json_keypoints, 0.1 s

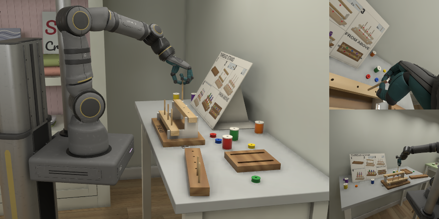R 355 224 192, 5 -1 -100, 99 -13 5, 0, tips 14 30 90, 16 45 92, 6 36 59. Base. Camera 455 -1139 465, -12 96 -26, 99 12 0
{"arm": {"points": [349.2, 224.8, 311.7, 344.9, 225.3, 191.4, 364.7, 222.7, 192.3], "thumb": [14.2, 29.7, 90.0], "index": [15.7, 44.8, 91.6], "middle": [5.5, 36.3, 59.3]}, "base": [0.0, 0.0, 0.000]}

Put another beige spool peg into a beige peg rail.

{"arm": {"points": [335.9, 295.6, 305.3, 332.1, 296.3, 185.0, 352.1, 296.2, 186.0], "thumb": [14.4, 30.5, 89.5], "index": [15.6, 43.8, 91.0], "middle": [5.5, 36.2, 60.0]}, "base": [0.2, 0.1, 0.000]}
